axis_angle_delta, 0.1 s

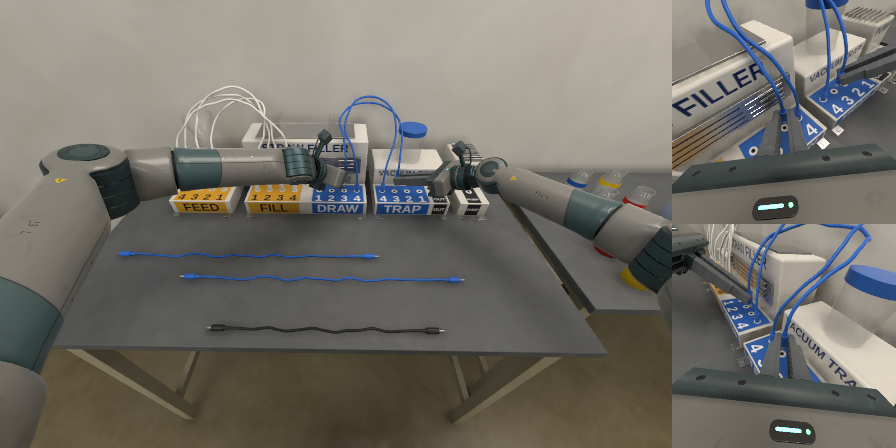R 838 -181 100, 55 72 -42, 79 -61 0, 12. L 835 -11 106, 69 -43 -58, -53 -85 0, 12. Base. Camera 141 0 570, 73 1 -69, 2 -100 0

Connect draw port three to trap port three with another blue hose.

right position: 0.0 0.0 -0.2; rotation: -0.79 -0.16 -0.59 0.1; gripper: 0.0
left position: 0.1 0.1 -0.2; rotation: 0.42 -0.87 0.26 0.3; gripper: 0.0
base: 0.0 0.0 0.0
